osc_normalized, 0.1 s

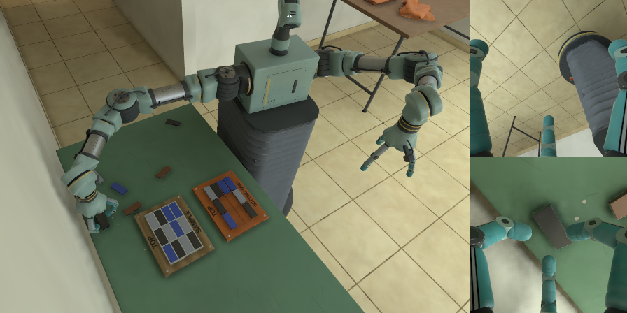R 258 -760 823, 0 0 -100, 75 66 0, 45, tips 0 -30 133, 26 15 133, -26 15 133. L 533 129 1077, 0 0 -100, 0 -100 0, 142, tips 0 82 147, 71 -41 147, -71 -41 147. Base. Camera 910 -632 1830, -56 32 -76, 41 91 8

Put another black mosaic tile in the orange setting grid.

[0.000, 0.000, -0.044, 0.000, 0.000, 0.000, 0.37, 0.000, 0.000, 0.000, 0.000, 0.000, 0.000, 0.000, 0.000, 0.000, 0.000, 0.000, 0.000, 0.000, 0.000, 0.000, -1.00, 0.000, 0.000, 0.000, 0.000, 0.000, 0.000, 0.000, 0.000, 0.000, 0.000, 0.000, 0.000]
